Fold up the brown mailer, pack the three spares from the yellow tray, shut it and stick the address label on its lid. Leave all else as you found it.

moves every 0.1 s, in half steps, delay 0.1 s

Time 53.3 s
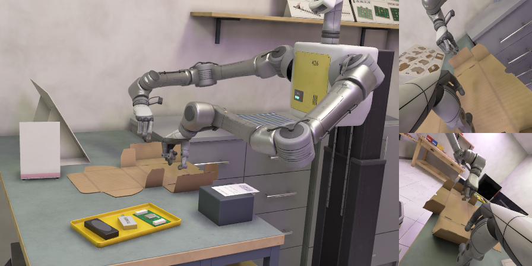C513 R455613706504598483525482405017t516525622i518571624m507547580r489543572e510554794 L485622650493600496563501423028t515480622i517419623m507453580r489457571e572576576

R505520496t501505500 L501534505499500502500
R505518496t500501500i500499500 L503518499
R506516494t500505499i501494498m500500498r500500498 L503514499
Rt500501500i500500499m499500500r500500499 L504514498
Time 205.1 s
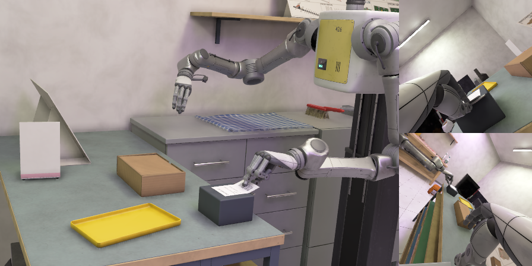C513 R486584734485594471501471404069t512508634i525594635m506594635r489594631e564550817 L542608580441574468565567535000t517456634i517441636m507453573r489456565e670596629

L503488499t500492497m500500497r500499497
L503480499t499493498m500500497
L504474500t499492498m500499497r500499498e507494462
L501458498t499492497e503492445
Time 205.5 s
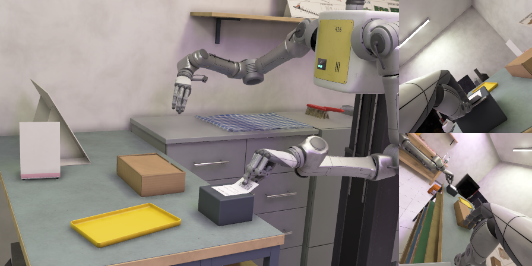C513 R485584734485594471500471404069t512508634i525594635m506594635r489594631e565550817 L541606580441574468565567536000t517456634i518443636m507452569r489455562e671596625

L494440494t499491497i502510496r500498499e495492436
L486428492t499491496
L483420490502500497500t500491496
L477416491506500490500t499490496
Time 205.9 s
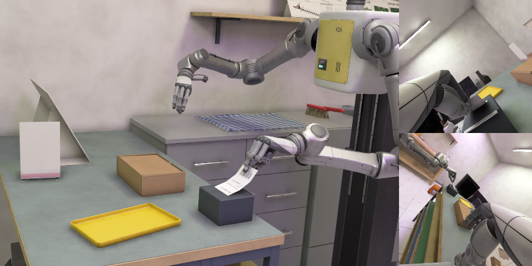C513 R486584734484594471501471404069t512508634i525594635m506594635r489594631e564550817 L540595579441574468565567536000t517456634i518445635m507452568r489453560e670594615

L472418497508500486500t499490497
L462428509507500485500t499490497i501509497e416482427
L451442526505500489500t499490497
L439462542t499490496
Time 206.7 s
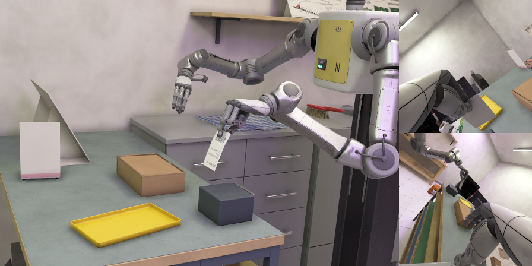C513 R486584734485594471500471404069t512508634i525594635m506594635r489594631e565550817 L519575590450582472572557539000t517456634i518444635m507452568r489453560e638592601

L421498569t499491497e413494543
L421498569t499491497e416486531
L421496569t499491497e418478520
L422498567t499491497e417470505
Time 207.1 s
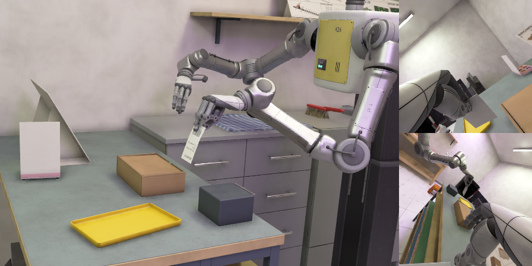C513 R486584734484594471500471404069t512508634i525594635m506594635r489594631e565550817 L500575606450582472572557539000t517456633i519444635m507452568r489453560e616589610

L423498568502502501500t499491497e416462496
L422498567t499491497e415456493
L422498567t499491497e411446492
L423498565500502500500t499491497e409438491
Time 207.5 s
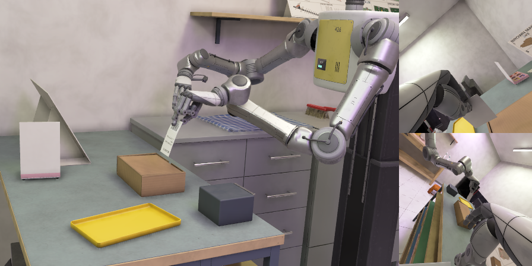C513 R486584734484594471501471404069t512508634i525594635m506594635r489594631e565550817 L482575621450582472572557539000t517456633i519444635m507452568r489453560e598580610

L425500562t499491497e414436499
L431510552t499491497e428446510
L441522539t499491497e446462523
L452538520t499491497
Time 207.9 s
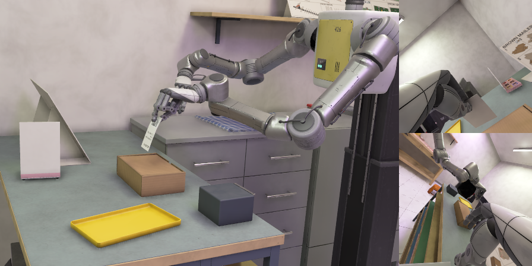C513 R486584734484594471501471404069t512508634i525594635m506594635r489594631e565550818 L468576632450582472572558538000t517456633i519444635m507452568r489453560e585571611

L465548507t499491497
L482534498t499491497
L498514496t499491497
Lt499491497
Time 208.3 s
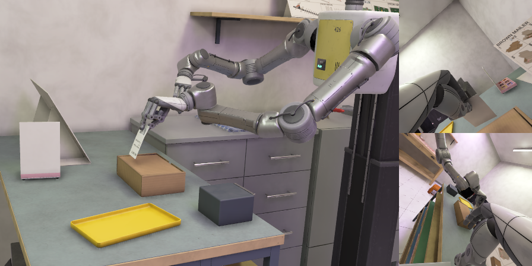C513 R486584734485594471501471404069t512508634i525594635m506594635r489594631e565550818 L460584635450582472572557538000t517456634i519444635m507452568r489453560e581568615

Lt499491497
L503500499t499491497
L501510498t499491497
L498520499t499491497
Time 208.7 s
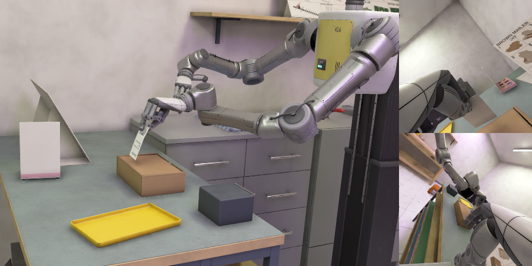C513 R486584734484594471501471404069t512508634i525594635m506594635r489594631e565550818 L460584635449582473573557538000t517456634i519444635m507452568r489453560e581569615

L499526497t499491497
L503526499501502498500t499491497
L516524508503502495500t499491497
L531522514506500490500t499491497
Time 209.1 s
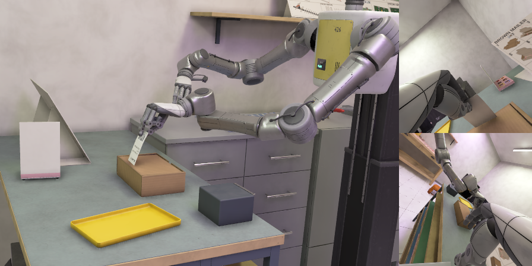C513 R486584734485594471501471404069t512508634i525594635m506594635r489594631e565550818 L459589635450582473573557538000t517456634i519444635m507452568r489453560e581569616

L536524517509500485500t500490497
L535528516511500481500t500490497e507508507
L528534512513500475500t500490497
L521534508514500473500t500493497i501507497
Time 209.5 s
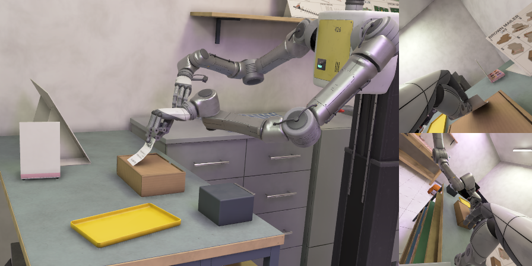C513 R486584734485594471501471404069t512508634i525594635m506594635r489594631e565550818 L466595639458588478578547541000t517457634i519444635m507452568r489453560e585572617

L511522505511500478500t500498499i500502499
L504510500506500487500t500501500i500499500
L499502497504500493500
L499502497504500493500t500501500i500499500
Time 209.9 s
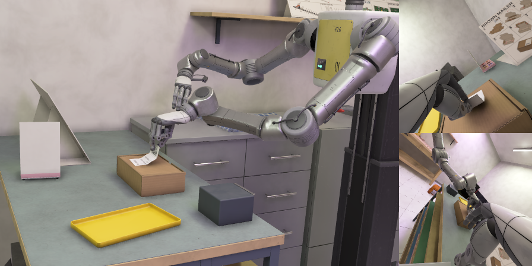C513 R486584734485594471501471404069t512508634i525594635m506594635r489594631e565550818 L469601640472595485584531543000t517457634i519443635m507452568r489453560e583572619

L498504496504500493500t500502500i500499500
L497504498504500493500t500504500i500497500
L497504498504500493500t499508500i499492500m500501503r500501503
L498504499504500493500t498513500i498488500m500500505r500501506
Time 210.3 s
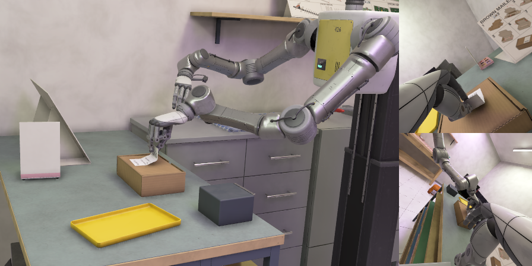C513 R486584734484594471501471404069t512508634i525594635m506594635r489594631e565550818 L468602640477596488586526544000t517459634i519442635m507452568r489453560e582571620

L497504498502500492500t497517500i498487501m500501508
L498502496502500492500t497517499i498488500r500501506
L498502496504500493500t498514499i499492500m500499504r500502505
L498506496505500491500m500500502r500502504
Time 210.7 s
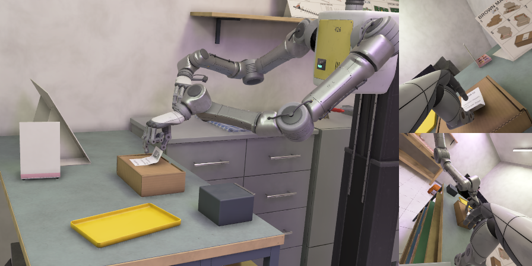C513 R486584734485594471501471404069t512508634i525594635m506594635r489594631e565550818 L467604640482598490587521545019t514476634i517428635m507453575r489455567e580569621

L499508495510498483500t499504500m500500502
L500510496514498473500t500499500r500500501
L499512497517500468500t500497500m499500502r500500501
L499512497517502468500t501495500
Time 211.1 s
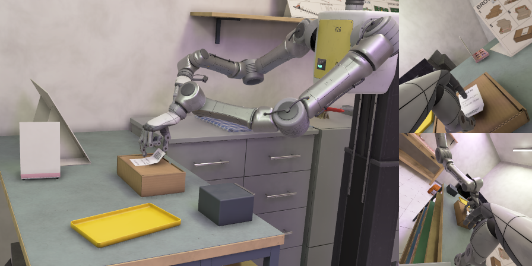C513 R486584734484594471501471404069t512508634i525594635m506594635r489594631e565550818 L467607640497600498588503547029t513483633i516424635m507453578r489456571e574563624

L502514497513500475500t501495501m500500502
L507514497507500485500t500502501i500494500
Lt499507501i500489501
L511512497t498512500i500484501
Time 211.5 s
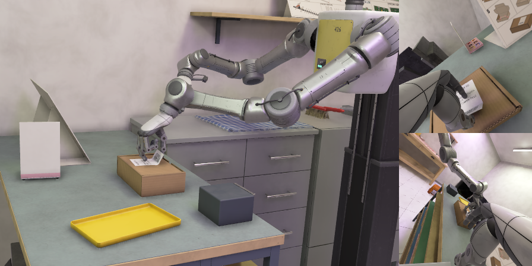C513 R486584734484594471501471404069t512508634i525594635m506594635r489594631e565550818 L467608640511599506588487546026t514480634i516423635m507453580r489456571e570559626

L513510498t498515499i500481500
L512510500t497516499i500479500
L510512499502500497500t500503500i500479500
L508512498t501496501i500481500
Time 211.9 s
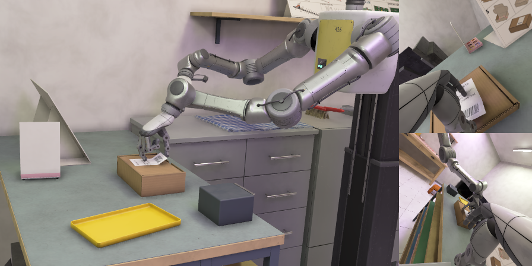C513 R486584734484594471501471404069t512508634i525594635m506594635r489594631e565550817 L468608640511599505588488546043t511494633i517416635m507453580r489456571e571560626

L508512498i500481499
L507512500
L507512500t500499500i499482499
L508512498
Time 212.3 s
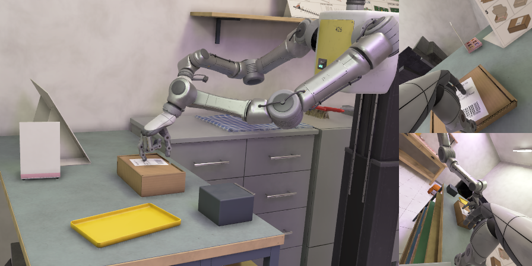C513 R486584734484594471501471404069t512508634i525594635m506594635r489594631e564550817 L469608641511599506588487546043t512490634i517409635m507453580r489456571e572561626

L508512498
L507512497i500488499
L496512491i500490499
L483510485501500494500i500491499
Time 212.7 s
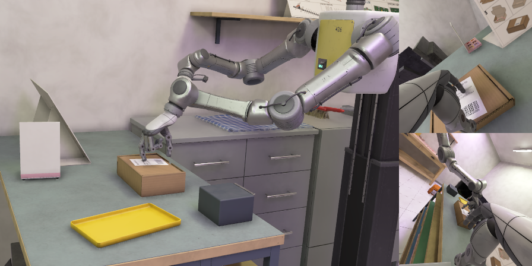C513 R486584734484594471501471404069t512508634i525594635m506594635r489594631e564550817 L470608642511599506588488545045t512490634i516405635m507453580r489456571e572561626

L476510481502500492500i499490499
L473508479
L475510480503498495500
L482508484503498495500i500490500
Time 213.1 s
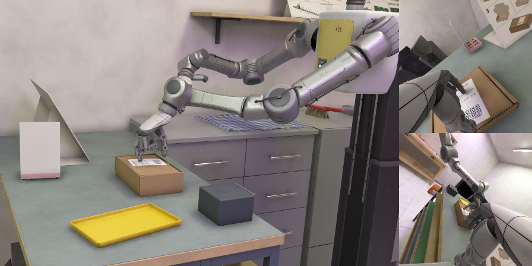C513 R486584734484594471501471404069t512508634i525594635m506594635r489594631e564550817 L466607639513599506588485545043t512490634i516407635m507453580r489456571e568556627

L508510495
L534512509i500492500e519524488
L550514519e530538486
L555514522i500504500
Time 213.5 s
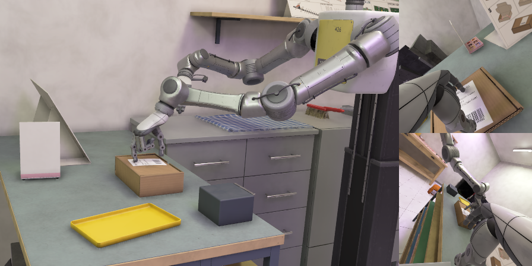C513 R486584734485594471501471404069t512508634i525594635m506594635r489594631e565550817 L465607639514599507588484545049t512490634i516397635m507453580r489456571e568556627

L556512523i501512501
L555512524i501517502
L554512523i502519502
L552512522i502519501e520522491
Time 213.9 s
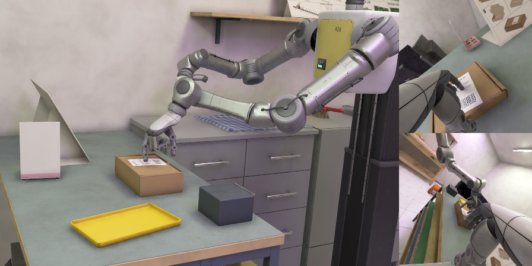C513 R486584734484594471501471404069t512508634i525594635m506594635r489594631e565550817 L475608644512599507588486546050t512490634i515395634m507453580r489456571e575565624

L549510523e515514479
L549510520i501509500e513508475
L534508514e508504486
Li500502501
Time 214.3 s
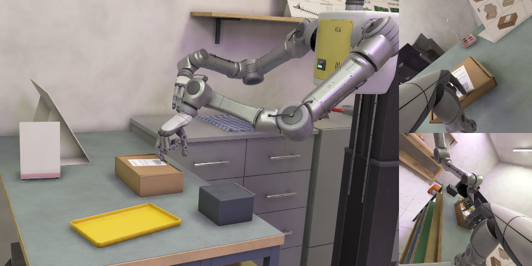C513 R486584734485594471501471404069t512508634i525594635m506594635r489594631e565550817 L484609649514599507588485546041t512490634i517412635m507453580r489456571e580569620

hold
L504506500i499499501
Li499498501
L505496499
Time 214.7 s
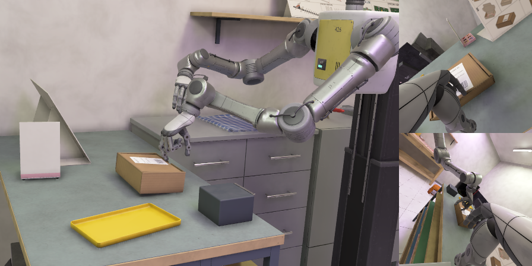C513 R486584734484594471501471404069t512508634i525594635m506594635r489594631e565550817 L486609649514599507588484546041t512490634i517413635m507453580r489456571e581569619

L509474496500500500500i500498500e491486480
L512452491497500505500i500499500e487474457
L518436483495500509500e490470440
L527432475494500510500i500499500e501480444
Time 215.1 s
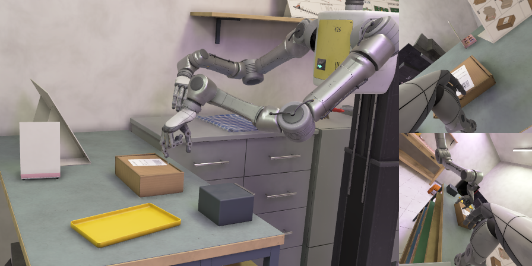C513 R485584734485594471501471404069t512508634i525594635m506594635r489594631e565550817 L487604649513599506588485546042t512490634i516410636m507453580r489456571e580567615

L534432467493500515500e514494450
L538432460491500518500
L542430455490500520500
L545430453490500520500
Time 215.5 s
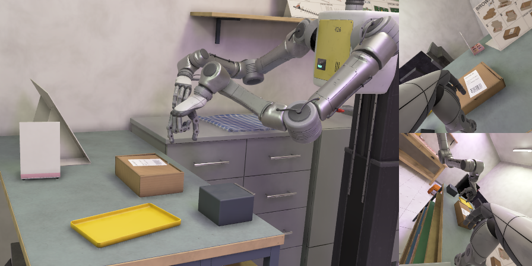C513 R486584734485594471501471404069t512508634i525594635m506594635r489594631e565550818 L492590642502600501589497546042t512490634i516409636m507453580r489456571e583566604

L547430449489500519500
L539442458491500515500
L522468479495500509500
hold
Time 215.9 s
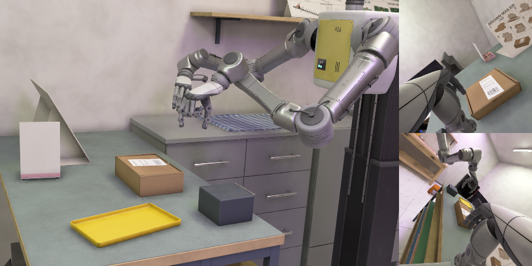C513 R486584734485594471501471404069t512508634i525594635m506594635r489594631e565550818 L500576632488599494588513546042t512490634i516409636m507453580r489456571e590566593

L501498498
hold
hold
hold
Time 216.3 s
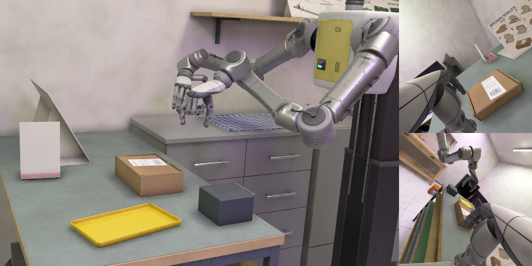C513 R485584734485594471500471404069t512508634i525594635m506594635r489594631e565550818 L500576632488599493588514545042t512490634i516409636m507453580r489456571e590566593

hold
hold
hold
hold
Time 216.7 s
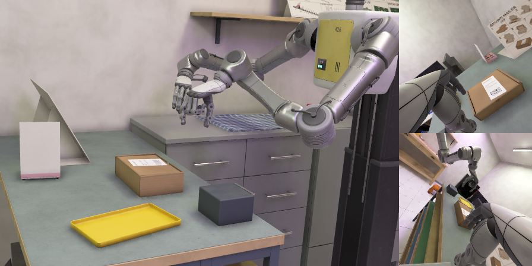C513 R486584734484594471501471404069t512508634i525594635m506594635r489594631e565550818 L501576632488599493588514546042t512490634i516409636m507453580r489456571e590566593

hold
hold
hold
hold
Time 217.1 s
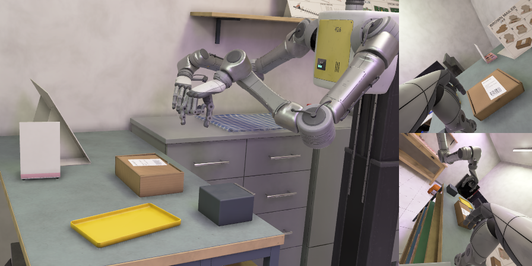C513 R486584734485594471501471404069t512508634i525594635m506594635r489594631e565550818 L500576632488599493588514545042t512490634i516409636m507453580r489456571e590566593

hold
hold
hold
hold
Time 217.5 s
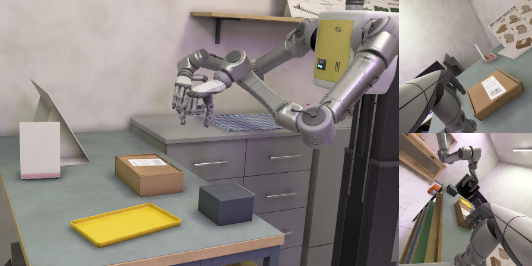C513 R486584734485594471501471404069t512508634i525594635m506594635r489594631e565550818 L500576632488599493588514545042t512490634i516409636m507453580r489456571e590566593

done
